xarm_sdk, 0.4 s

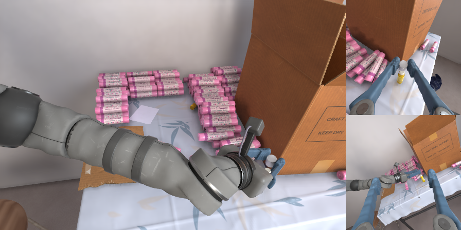R 487 -274 293, 57 82 -7, 75 -55 -36, 124. L 701 -29 116, 90 -11 -41, -12 -99 0, 21. Camera 311 -99 491, 53 57 -62, 75 -66 3
right.set_servo_cartesian([487.0, -274.4, 293.4, -100.9, -68.2, -24.6])
right.set_gripper_position(850)
left.set_servo_cartesian([701.4, -29.3, 115.9, 179.5, -65.7, -6.5])
left.set_gripper_position(142)

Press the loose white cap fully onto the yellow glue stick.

right.set_servo_cartesian([486.9, -274.4, 293.4, -100.8, -68.2, -24.6])
left.set_servo_cartesian([699.2, -31.4, 110.4, 179.3, -65.7, -6.5])
left.set_gripper_position(77)
